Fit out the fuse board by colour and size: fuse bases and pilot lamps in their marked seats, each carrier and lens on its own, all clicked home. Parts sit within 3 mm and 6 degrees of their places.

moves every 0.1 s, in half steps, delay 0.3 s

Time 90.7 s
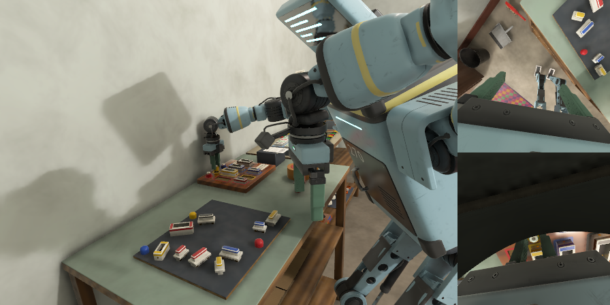C518 R475624582500600500556500583024e550557570 L534571377500600500497500600110e581492321

R500500500
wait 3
R500502502
R500508502
R500514500
hold
R500504500
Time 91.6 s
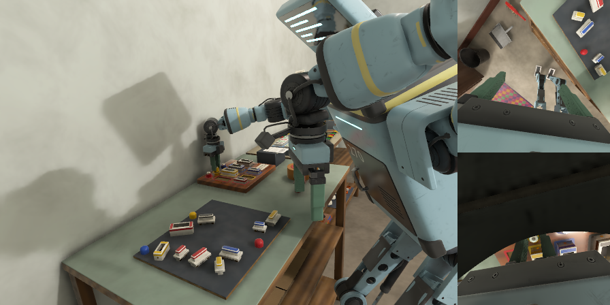C518 R475625582500600500556500583024e550557569 L534571377500600500497500600110e581492321

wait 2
R500514500
R500526500
R500534500
R500540500
hold
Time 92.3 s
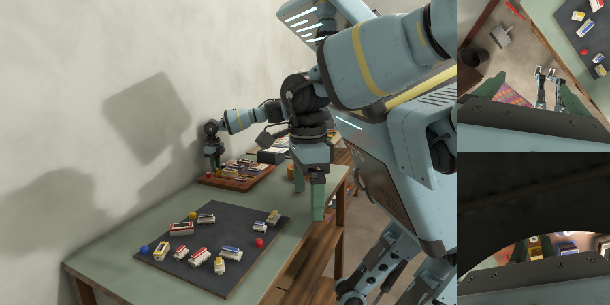C518 R475627582500600500556500583024e549558569 L534571377500600500497500600110e581492321

R500534500
R500516500e498496500
R500500498
R500494498
R500490498
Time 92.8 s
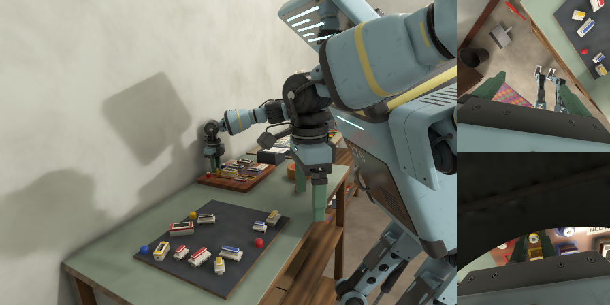C518 R475628582499600500556500583024e549558569 L534571377500600500497500600110e581492321

hold
hold
R500490498500500500511
hold
hold
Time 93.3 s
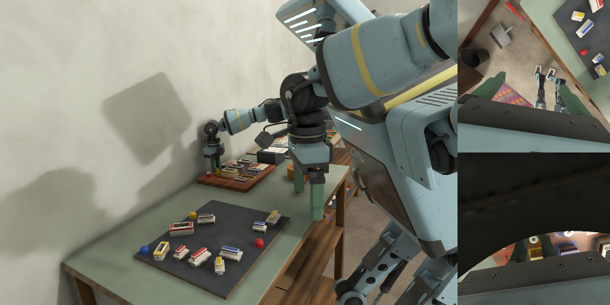C518 R475627582500600500556500583024e549557569 L534571377500600500497500600110e581493321

hold
R500488500
R500462498
R496442480500500500503
R493440450
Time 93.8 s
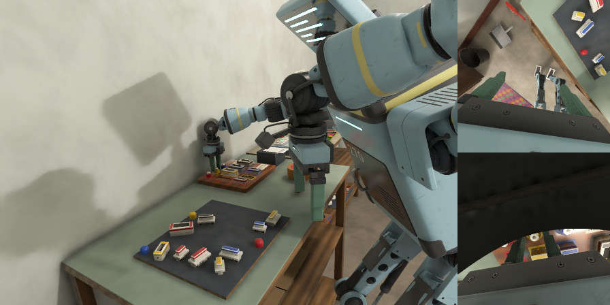C518 R475626581500600500556500583035e549556569 L534571377500600500497500600110e581492321

R485450421
R482468404
R481484396
R480492392
R482496391
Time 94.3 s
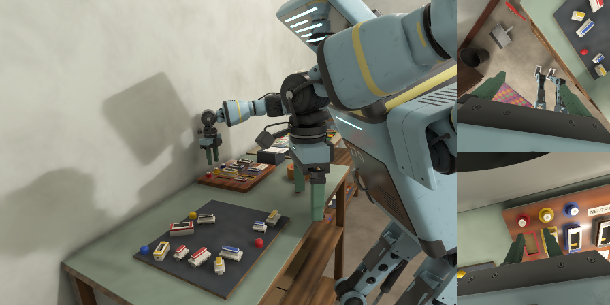C518 R472612566500600500556500583038e549551569 L534571377500600500497500600110e581492321

R482498391
R480500392
R480502392e461496452
R480502392
R480500392
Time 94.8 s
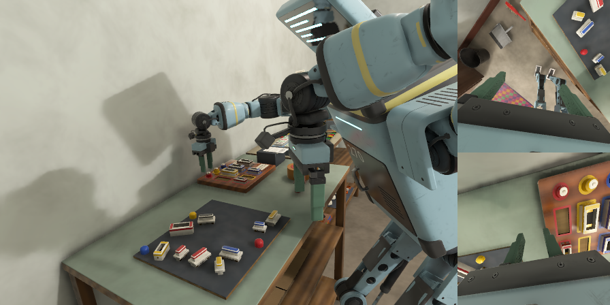C518 R466611537500600500556500583038e539551560 L534571377500600500497500600110e581492321

R482500391
R480500392
R480502392
R480504392
R481506396
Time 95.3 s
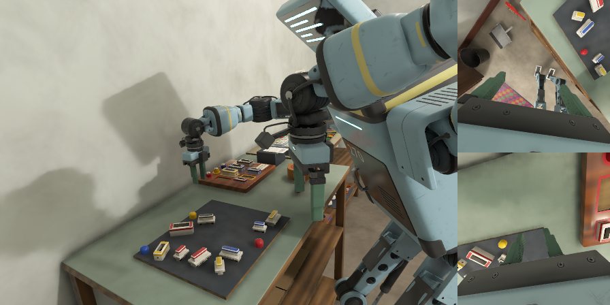C518 R461611511500600500556500583038e531551548 L534571377500600500497500600110e581492321

R482510404
R489522429
R496540466
R499546494
R498536502
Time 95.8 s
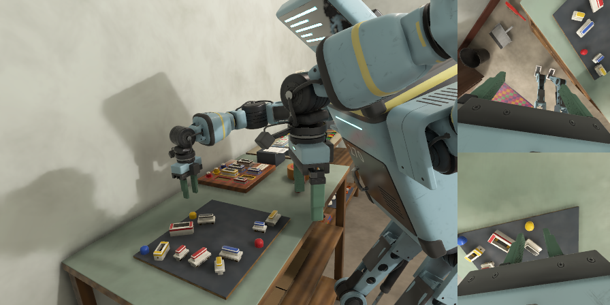C518 R456613484500600500556500583038e522552526 L534571377500600500497500600110e581492321

R498520502
R500508500
hold
hold
hold
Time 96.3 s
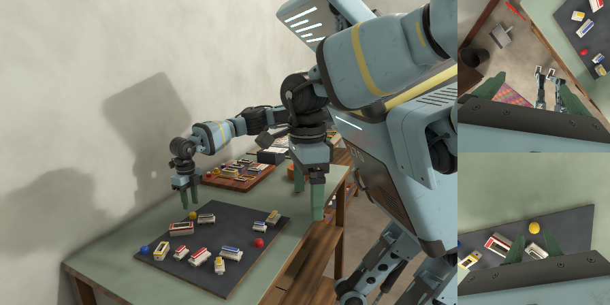C518 R456621482500600500556500583038e521557521 L534571377500600500497500600110e581492321

hold
R502512500
R504524501
R504532501
R500528502
R500528500
R500528500
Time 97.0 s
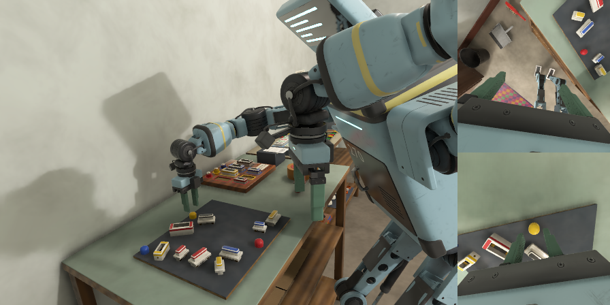C518 R456624482500600500556500583038e521559521 L534571377500600500497500600110e581492321

R500522500
R500512500
R500506498
hold
R500500500
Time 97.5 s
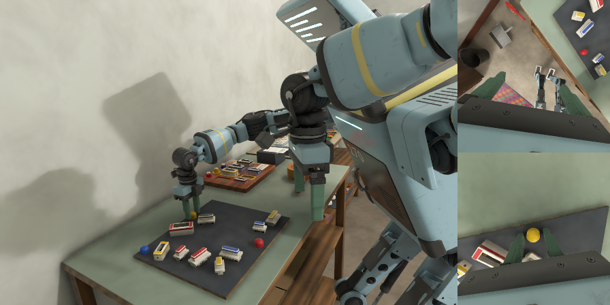C518 R456631482500600500556500583038e522562520 L534571377500600500497500600110e581492321

R500500502500500500462
hold
R500500500
hold
hold
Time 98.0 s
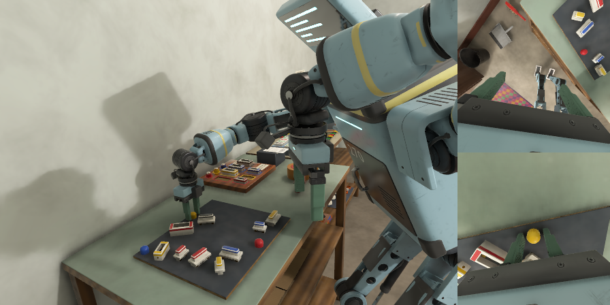C518 R456632482500600500556500583034e522562520 L534571377500600500497500600110e581492321

hold
R500472500
R500444502
R501424518
R507422537
R512436567
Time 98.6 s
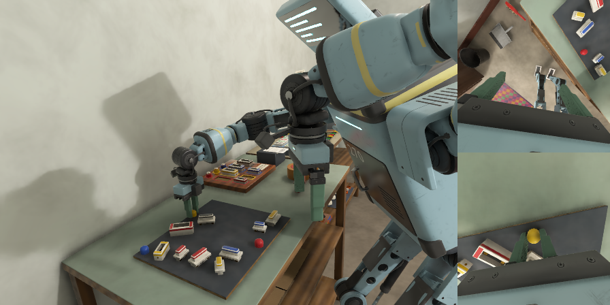C518 R456628482500600500556500583025e522561520 L534571377500600500497500600110e581492321

R517460590
R518480607
R518488609e533486577
R518494609
R518496607
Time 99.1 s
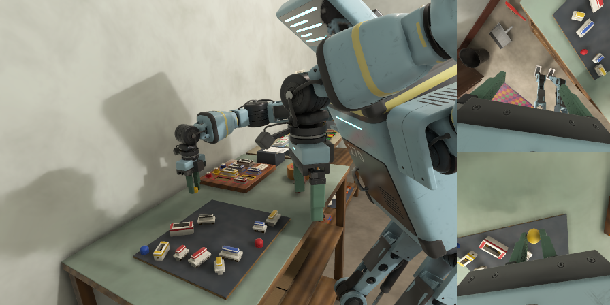C518 R459612498499600500556500583025e525553535 L534571377500600500497500600110e581492321

R520500608
R520500608
R518502609
R518502607
R518500609
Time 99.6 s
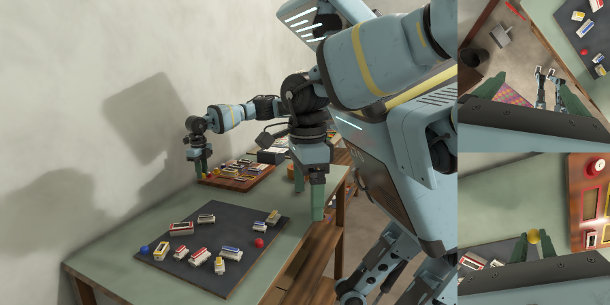C518 R465611530500600500556500583025e537551557 L534571377500600500497500600110e581492321

R518500610
R518504609
R518510607
R518516598502500502500
R516522588
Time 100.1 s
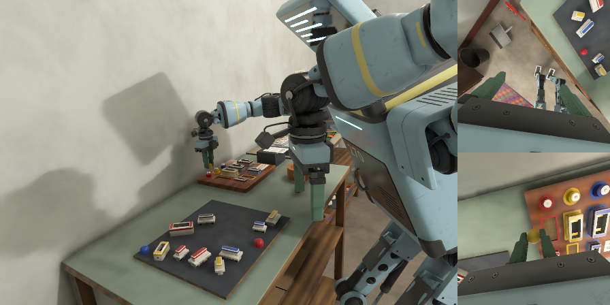C518 R470611559500600500556500583025e547551568 L534571377500600500497500600110e581492321

R511528569
R507532548
R504532524500500500500
R502524510
R501516504
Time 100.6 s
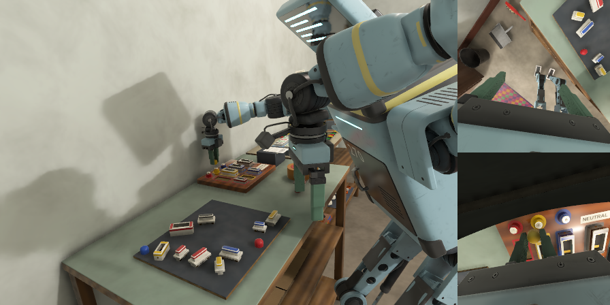C518 R474617579499600500556500583025e550553571 L534571377500600500497500600110e581492321

R500510500
hold
hold
hold
R500502500
